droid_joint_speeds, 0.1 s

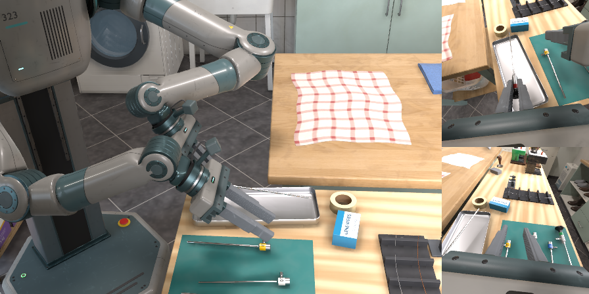R joints 46 -1 -41 80 -152 63 3, 781 148 86, 57 54 -61, 69 -73 0, 42. L joints 67 29 -85 121 -142 116 119, 589 179 71, 48 37 -80, 61 -79 0, 13. Torso joints 696. Camera 1357 -388 827, -66 49 -57, 63 78 -5

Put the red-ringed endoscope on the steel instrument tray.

[0.31, 0.07, 0.14, -0.34, 0.33, -0.02, -0.27, 0.67, 0.15, -0.11, -0.32, -0.14, 0.15, -0.12, 0.36, 1.00, -0.001]
